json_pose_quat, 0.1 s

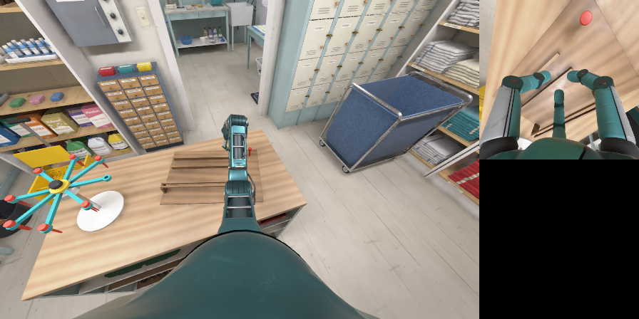R 679 77 949, 12 3 -99, -92 -37 -13, 33, tips 0 -25 152, 21 12 152, -22 12 153. Base. Head 3 52. Camera 105 5 1561, 62 4 -79, 6 -100 0
{"arm": {"position": [0.679, 0.077, 0.949], "rotation": [0.048, -0.827, 0.558, -0.043], "gripper": 0.033, "thumb": [0.000, -0.025, 0.152], "index": [0.021, 0.012, 0.152], "middle": [-0.022, 0.012, 0.153]}, "base": [0.000, 0.000, 0.000], "head": [0.059, 0.905]}

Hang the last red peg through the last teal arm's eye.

{"arm": {"position": [0.709, 0.023, 0.929], "rotation": [0.055, -0.800, 0.595, -0.050], "thumb": [0.000, -0.025, 0.153], "middle": [-0.021, 0.012, 0.152]}, "head": [0.058, 0.905]}
